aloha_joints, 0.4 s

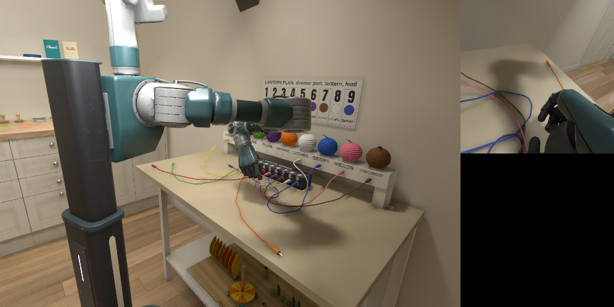R joints 84 50 -104 111 -96 116 50, 405 -284 85, 23 -39 -89, -92 -40 -6, 14, tips 17 26 106, 17 68 108, 7 43 74, -10 40 66, -21 39 60. Torso joints 700. Base. Camera -416 -600 442, 84 47 -29, 49 -87 2
[1.468, 0.877, -1.818, 1.938, -1.675, 2.017, 0.866, 0.15, 0.017, 0.026, 0.106, 0.017, 0.068, 0.108, 0.007, 0.043, 0.074, -0.010, 0.040, 0.066, -0.021, 0.039, 0.060, 0.700, 0.000, 0.000, 0.000]

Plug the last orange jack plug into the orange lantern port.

[1.575, 1.092, -1.991, 2.066, -1.529, 1.910, 1.070, 0.15, 0.017, 0.027, 0.106, 0.017, 0.068, 0.108, 0.007, 0.043, 0.074, -0.010, 0.040, 0.066, -0.021, 0.039, 0.059, 0.701, 0.000, 0.000, -0.001]
